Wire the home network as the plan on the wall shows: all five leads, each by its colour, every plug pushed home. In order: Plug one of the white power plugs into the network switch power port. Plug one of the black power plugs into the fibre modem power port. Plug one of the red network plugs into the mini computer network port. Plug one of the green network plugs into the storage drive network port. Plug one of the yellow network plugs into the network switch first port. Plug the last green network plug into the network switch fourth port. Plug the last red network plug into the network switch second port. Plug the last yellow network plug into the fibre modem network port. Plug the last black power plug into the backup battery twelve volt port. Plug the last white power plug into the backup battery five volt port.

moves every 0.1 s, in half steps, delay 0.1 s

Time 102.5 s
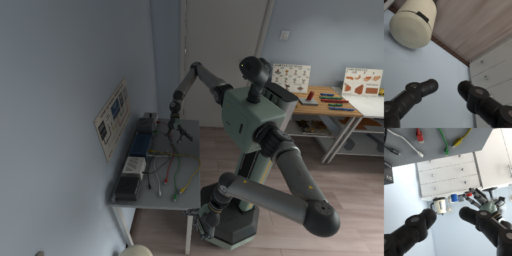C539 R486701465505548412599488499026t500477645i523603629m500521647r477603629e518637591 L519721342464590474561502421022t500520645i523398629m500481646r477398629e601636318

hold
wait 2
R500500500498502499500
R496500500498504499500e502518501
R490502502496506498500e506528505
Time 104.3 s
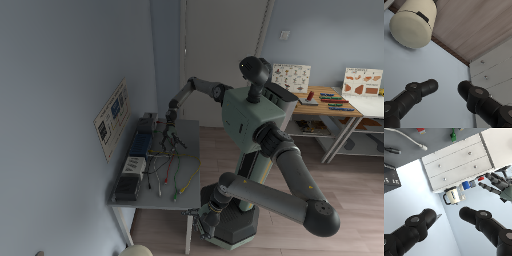C539 R478708451501539408595470489026t500477645i523603629m500521647r477603629e512666585 L519720342464590474561502421022t500520645i523398629m500481646r477398629e601636318

R515512427500490491500e446542443
R522510422504488493500e441534436
R528510420507486495500e437524430
R530510421510484498500e436512424
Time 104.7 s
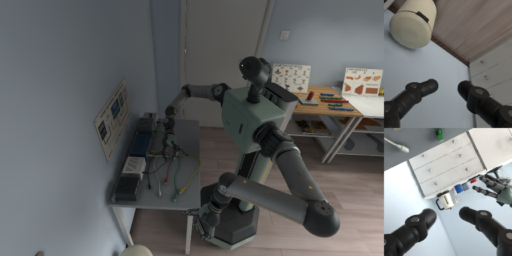C539 R481711435511539408593464496026t500477645i523603629m500521647r477603629e501675572 L519721342465590474561502421022t500520645i523398629m500481646r477398629e601636318

R532510424513482502500e435500421
R534510430514482503500e437488418
R535512437517482506500e439478417
R533516445520482510500e442466416
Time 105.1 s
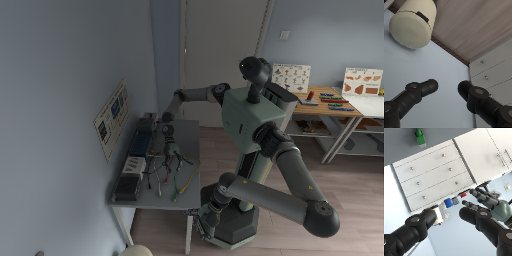C539 R489714419523547414593464505026t500477645i523603629m500521647r477603629e488675555 L519721342465590474561502421022t500520645i523398629m500481646r477398629e601636318

R526518453521482511500e448462417
R520518461522484514500e454454418
R516518470522486518500e461446424
R508518480523488521500e468444427
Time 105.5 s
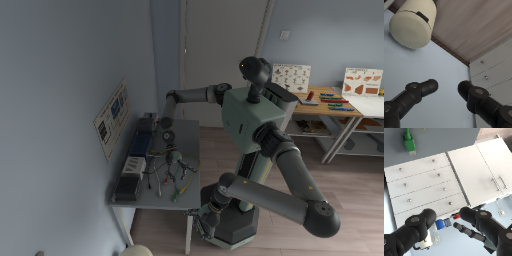C539 R495718408529561426595471513026t500477645i523603629m500521647r477603629e477667538 L519721341465590474561502421022t500520645i523398629m500481646r477398629e601636318

R500518487523488521500e475446431
R493516492523490521500e480442438
R487514498521494520500e485444441
R484512501519496519500e490448445
